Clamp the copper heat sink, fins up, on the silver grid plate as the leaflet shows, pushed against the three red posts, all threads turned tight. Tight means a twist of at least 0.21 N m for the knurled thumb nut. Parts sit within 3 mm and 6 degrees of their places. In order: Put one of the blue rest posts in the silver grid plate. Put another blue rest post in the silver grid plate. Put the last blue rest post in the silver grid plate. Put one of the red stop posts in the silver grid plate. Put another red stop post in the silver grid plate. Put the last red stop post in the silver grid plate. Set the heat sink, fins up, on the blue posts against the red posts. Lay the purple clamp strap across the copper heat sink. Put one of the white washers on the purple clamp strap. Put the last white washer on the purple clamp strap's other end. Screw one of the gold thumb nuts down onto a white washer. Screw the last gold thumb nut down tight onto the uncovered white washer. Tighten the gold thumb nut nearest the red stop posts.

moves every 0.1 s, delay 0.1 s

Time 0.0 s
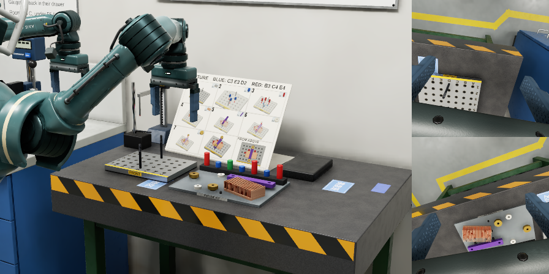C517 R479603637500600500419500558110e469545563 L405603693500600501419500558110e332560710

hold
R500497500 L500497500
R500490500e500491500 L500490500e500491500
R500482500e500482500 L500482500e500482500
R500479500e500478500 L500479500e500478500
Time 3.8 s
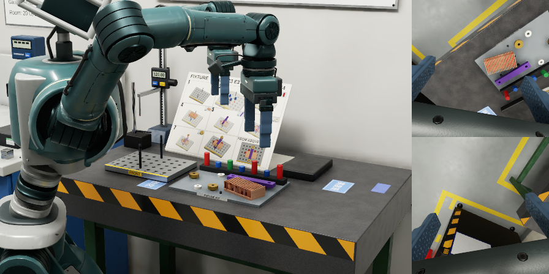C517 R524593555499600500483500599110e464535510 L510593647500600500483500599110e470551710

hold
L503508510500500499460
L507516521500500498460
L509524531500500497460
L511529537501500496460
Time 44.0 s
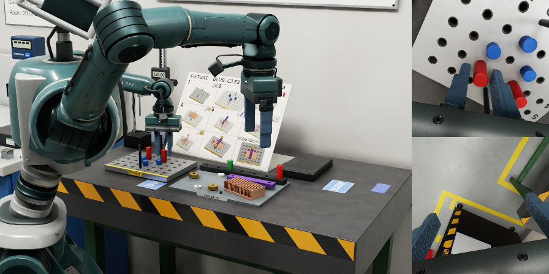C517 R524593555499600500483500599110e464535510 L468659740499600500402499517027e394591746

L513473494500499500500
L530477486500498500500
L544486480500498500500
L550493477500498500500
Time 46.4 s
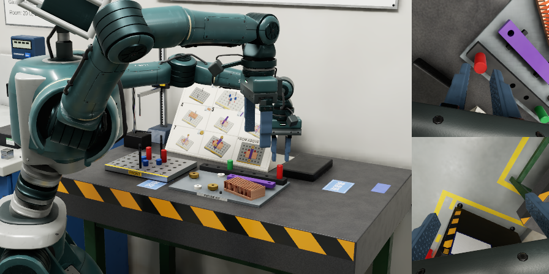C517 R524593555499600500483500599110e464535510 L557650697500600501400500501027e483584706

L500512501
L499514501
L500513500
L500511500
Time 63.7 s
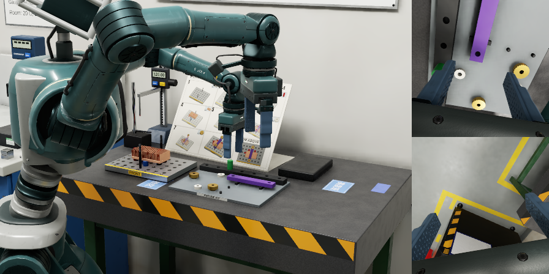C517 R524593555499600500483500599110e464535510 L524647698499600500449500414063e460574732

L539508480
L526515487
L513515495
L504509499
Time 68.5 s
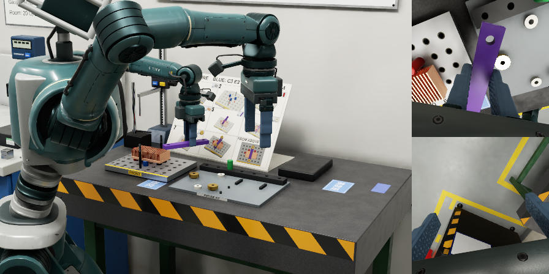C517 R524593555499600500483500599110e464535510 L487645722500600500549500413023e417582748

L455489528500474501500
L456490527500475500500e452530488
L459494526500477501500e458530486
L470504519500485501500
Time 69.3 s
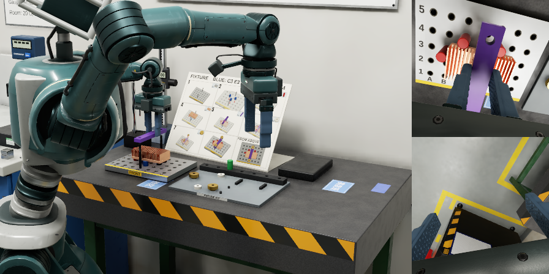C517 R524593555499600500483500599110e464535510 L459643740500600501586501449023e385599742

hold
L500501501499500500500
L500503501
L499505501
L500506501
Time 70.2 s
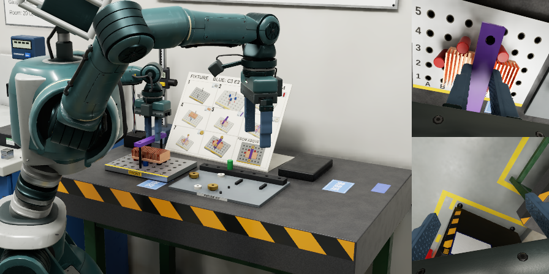C517 R524593555499600500483500599110e464535510 L459648740499600500586501449023e384599742

L500512500
L499510500
L500505500
hold
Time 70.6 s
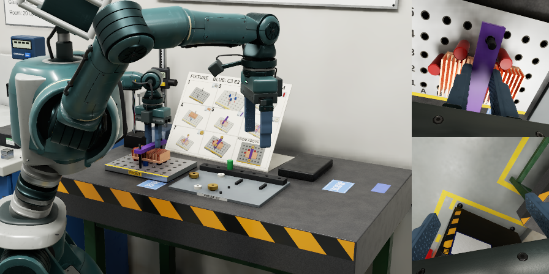C517 R524593555499600500483500599110e464535510 L459653741500600500586501449023e384599742

hold
hold
hold
L500501499
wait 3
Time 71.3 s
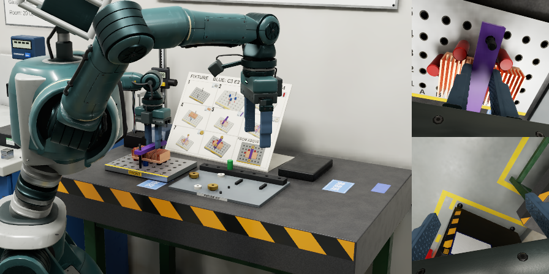C517 R524593555499600500483500599110e464535510 L459653740500600500586500449023e384599742

L500501500500500500510
Le501505499
hold
hold
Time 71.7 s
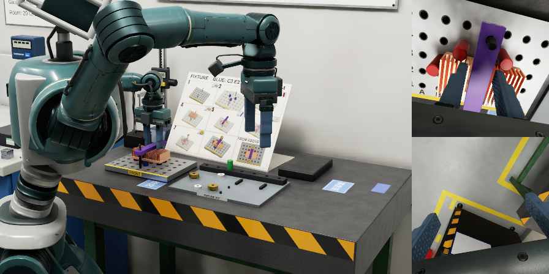C517 R524593555499600500483500599110e464535510 L459654740500600500586500449033e384600742

L501493499
L503480498
L515476493
L532483484
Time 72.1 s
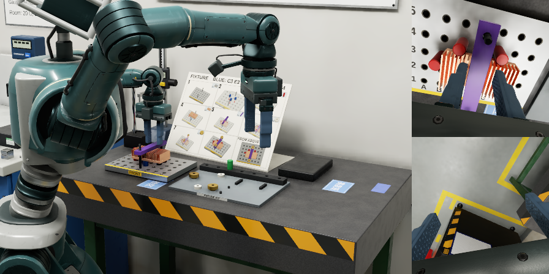C517 R524593555499600500483500599110e464535510 L460648740500600500586500449033e385599742

L544495478
L548504476
L548510476499500500500
L548513476
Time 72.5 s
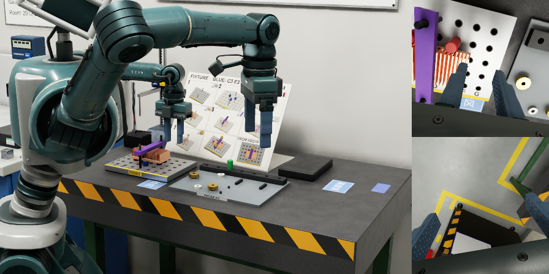C517 R524593555499600500483500599110e464535510 L481647729499600500586501449033e410585749

L548514476
L549514475
L548514476
L546516477
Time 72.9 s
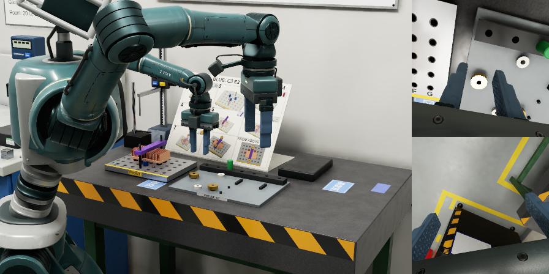C517 R524593555499600500483500599110e464535510 L499653719499600500586501449033e429578747

L538520481
L524523488
L512519495
L504509499
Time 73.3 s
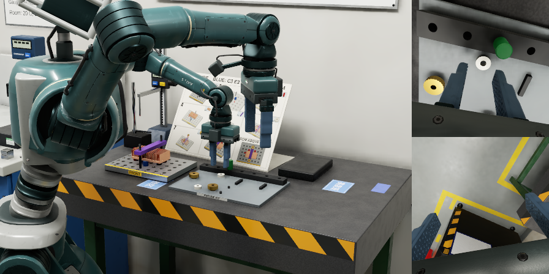C517 R524593555499600500483500599110e464535510 L513661712499600500586501449033e448578740

hold
hold
hold
L500505501
L501509501
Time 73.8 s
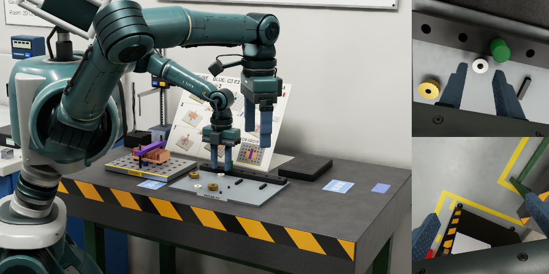C517 R524593555499600500483500599110e464535510 L513662712500600500586500449033e449579740

L501511501
L500510501
L500508501500499500500
L500506500
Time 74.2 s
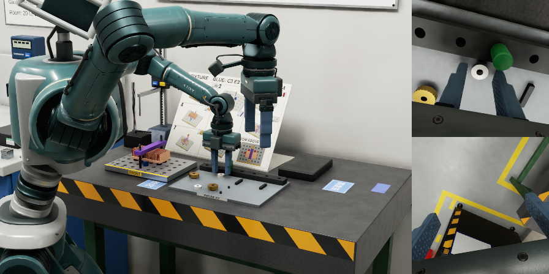C517 R524593555499600500483500599110e464535510 L514667713500600500586500449033e450581739

L500504500
hold
hold
hold
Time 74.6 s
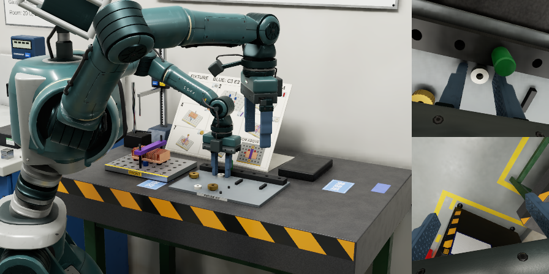C517 R524593555499600500483500599110e464535510 L514668713500600500586500450033e451582739

L500500500500500500467
hold
hold
hold
hold
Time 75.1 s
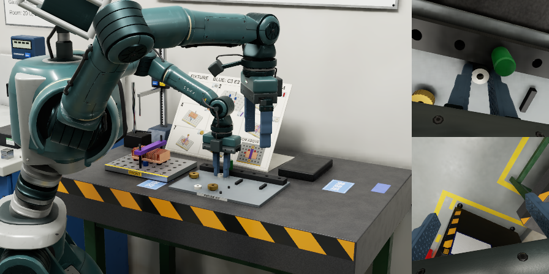C517 R524593555499600500483500599110e464535510 L514668713500600500586500450021e451582739

hold
L498493501
L496480503
L488471509500499500500
L474470519500497500500
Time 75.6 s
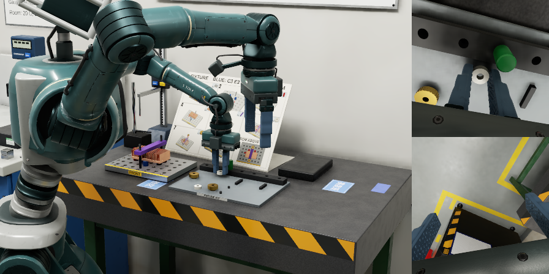C517 R524593555499600500483500599110e464535510 L513664713500600500586500450021e449580740

L463474528500496500500
L459479531500496501500
L458481531500495501500
L458481531500495501500
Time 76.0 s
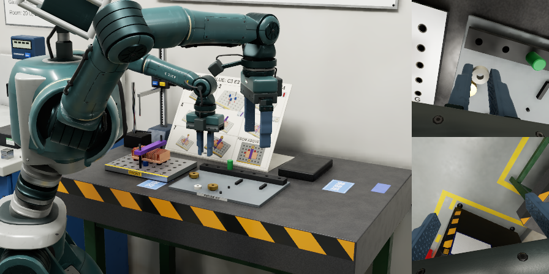C517 R524593555499600500483500599110e464535510 L499653724500600500589500454021e429580747

L457481532500496501500
L458481532501496500500
L458482532501496500500
L458484532501496501500e458524491
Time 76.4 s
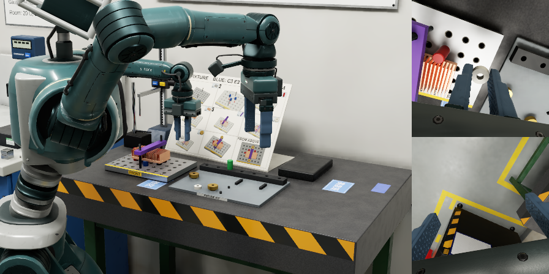C517 R524593555499600500483500599110e464535510 L481645738500600500592500460021e406586748

L464493528500496501500
L476506519
L487511511
L495506504
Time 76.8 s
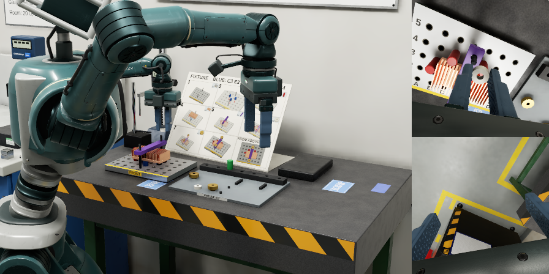C517 R524593555499600500483500599110e464535510 L466642749500600500594500465021e391595745

hold
hold
hold
L501502500
L500504501
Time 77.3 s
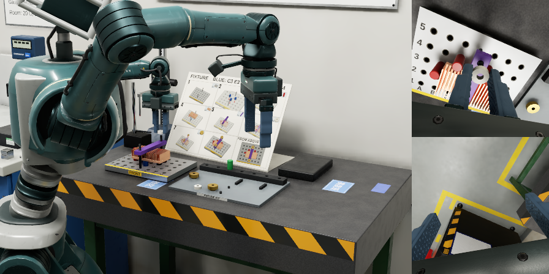C517 R524593555499600500483500599110e464535510 L465643750500600500594500465021e390596745

L500506501
L500507500
L500508500
L500509500
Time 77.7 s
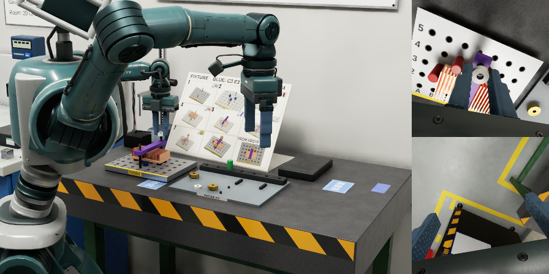C517 R524593555499600500483500599110e464535510 L465646750500600500594500465021e390595745

L500510500
L500509500
L500505500
L500502500
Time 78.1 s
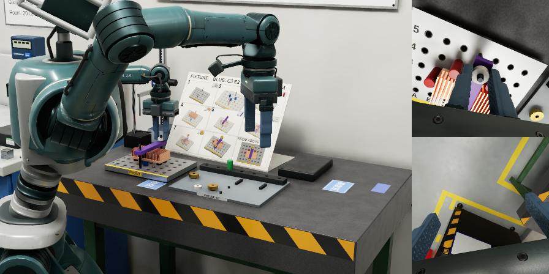C517 R524593555499600500483500599110e464535510 L465650750500600500594500465021e390595745

hold
hold
L500500500500500500511
hold
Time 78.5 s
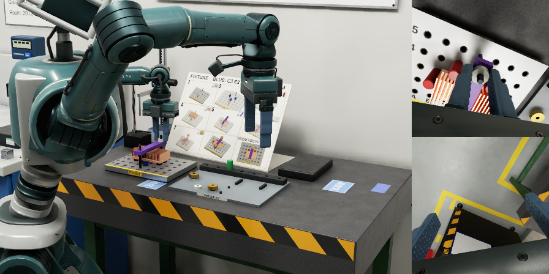C517 R524593555499600500483500599110e464535510 L465650750500600500594500465027e390595745

hold
hold
L500498500
L501487498500499500500
L503476493500497500500
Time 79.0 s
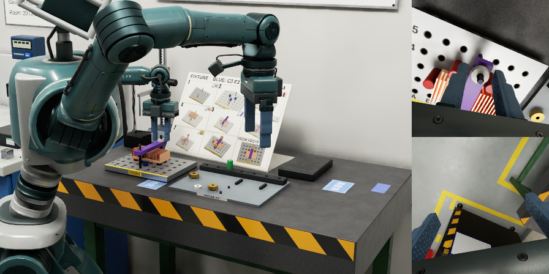C517 R524593555499600500483500599110e464535510 L465650750500600500594500465032e390595745

L511476479500494500500
L519483463500491501500
L523495455500489501500
L523505453500489500500
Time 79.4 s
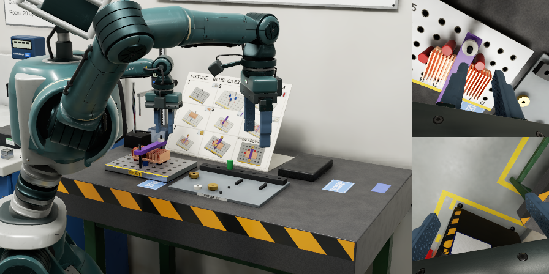C517 R524593555499600500483500599110e464535510 L471641739499600501597501475032e398590747

L523512452499489500500
L523514452499489500500
L523516453500488500500e545480501
L524516454500488500500e548479499
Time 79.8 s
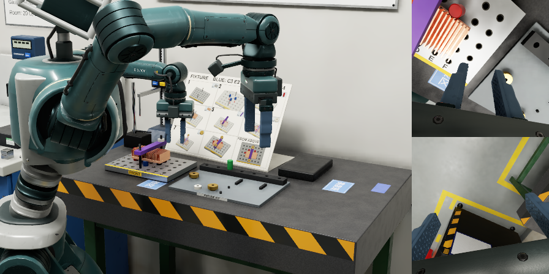C517 R524593555499600500483500599110e464535510 L479645721499600500599501489032e410585749

L524515454500489500500e553480494
L523516454499489500500
L523518455499489500500
L521520460500489500500
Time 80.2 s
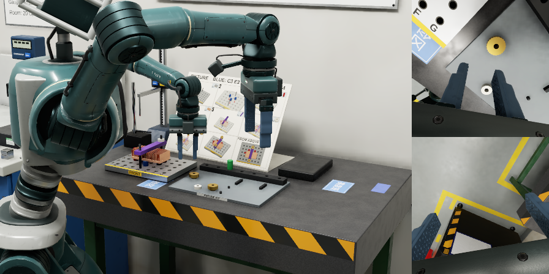C517 R524593555499600500483500599110e464535510 L489652701499600501600501506032e433577746

L515522471500493499500
L508522484499497499500
L503514494
L501505499
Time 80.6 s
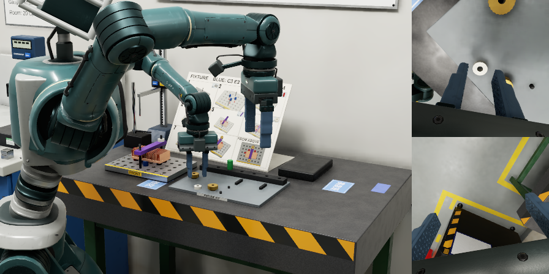C517 R524593555499600500483500599110e464535510 L495661688499600500599501516032e449578739

hold
hold
hold
L500504500
L500509500
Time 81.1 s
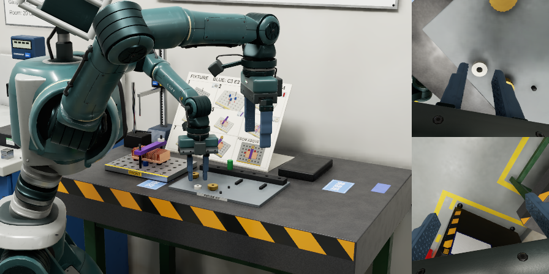C517 R524593555499600500483500599110e464535510 L495662687500600500599500516032e450579739

L500511501
L500510501
L500509500e504500498
L500507500
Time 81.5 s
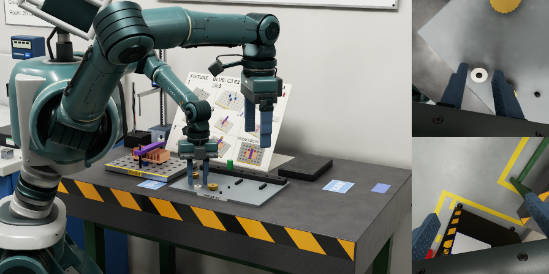C517 R524593555499600500483500599110e464535510 L495666688500600500599500516032e450580739

L501504500
hold
hold
hold
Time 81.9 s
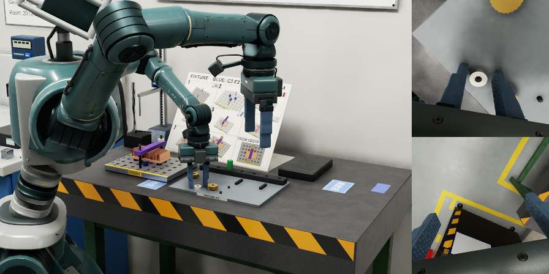C517 R524593555499600500483500599110e464535510 L496668687500600500599500516032e452580738

L499499500500500500468
hold
L500500500
hold
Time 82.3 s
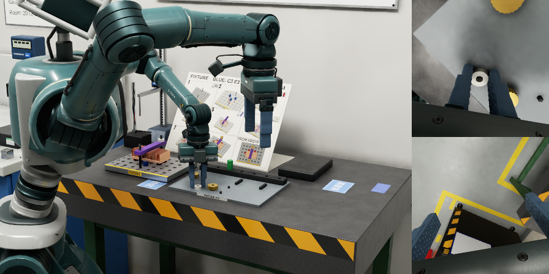C517 R524593555499600500483500599110e464535510 L495668687500600500599500516020e451580739

L499493501
L497481502
L489472509
L476470520
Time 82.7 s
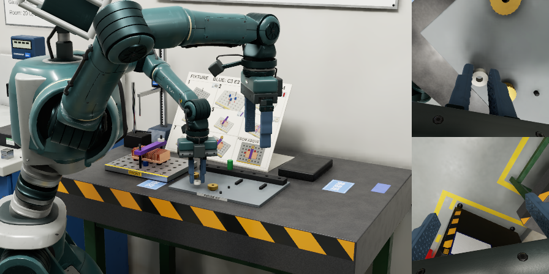C517 R524593555499600500483500599110e464535510 L495663688500600500599500516020e450579739

L465474527
L460478531501500500500
L460481533
L460482533
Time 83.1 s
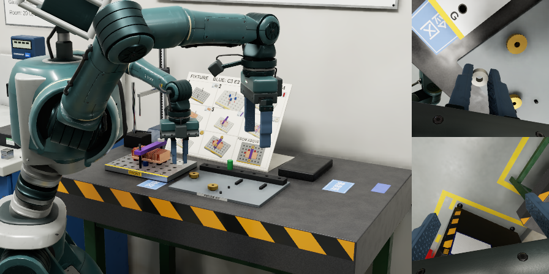C517 R524593555499600500483500599110e464535510 L480652700500600500599499517020e427579747

L459481533
L459481532
L459482532
L460484533501499501500
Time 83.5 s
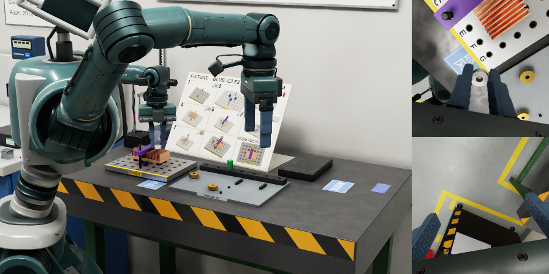C517 R524593555499600500483500599110e464535510 L463644714500600500599500517020e398591747

L466493529
L476506520
L487511511
L495506505
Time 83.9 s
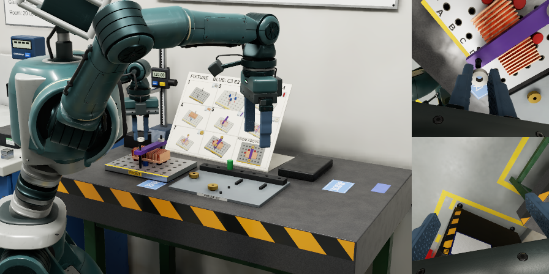C517 R524593555499600500483500599110e464535510 L450643725500600501598500518020e378601739

hold
L500500500
hold
L501501500
L501502501499500500500
L501504501
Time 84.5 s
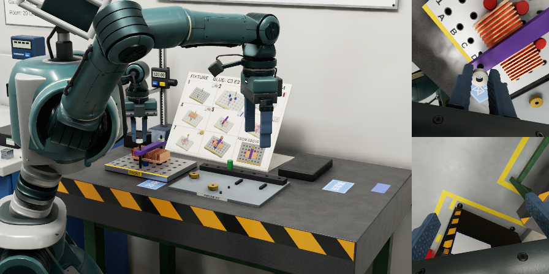C517 R524593555499600500483500599110e464535510 L449644725499600501598500518020e377601738

L500506500
L500508500
L500509500
L500510500
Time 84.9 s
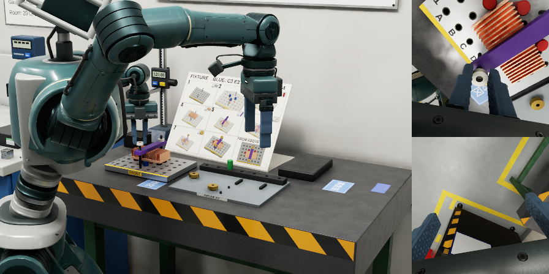C517 R524593555499600500483500599110e464535510 L450646726499600500598501518020e376601738

L500510500
L500507500
hold
hold
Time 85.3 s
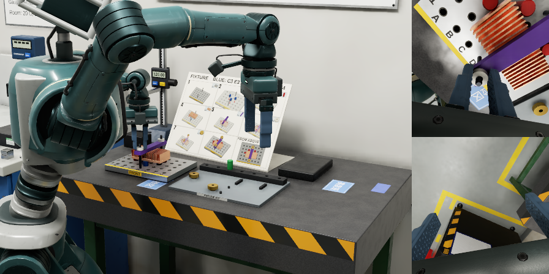C517 R524593555499600500483500599110e464535510 L450650726499600500598501517020e376600738

L500500500
hold
L500500500500500500512
hold
hold
